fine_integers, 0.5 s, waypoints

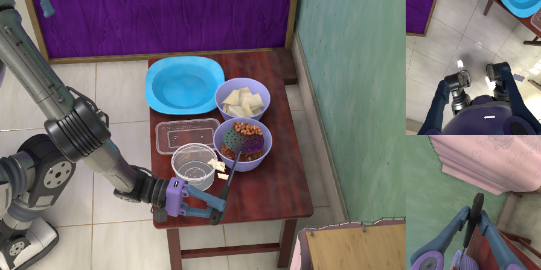R 228 -701 113, 42 -90 -9, -18 1 -98, 13. L 307 -27 314, 0 0 -100, 0 -100 0, 100. Camera -345 -1166 1271, 48 42 -77, 65 -76 -2
22774,-70130,11316,-6377,20950,-19848,1322,30704,-2699,31403,31414,11,-1,10000

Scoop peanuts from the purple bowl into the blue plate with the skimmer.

21477,-70657,10713,-4775,20676,-18934,30,30704,-2691,31407,31414,13,0,10000
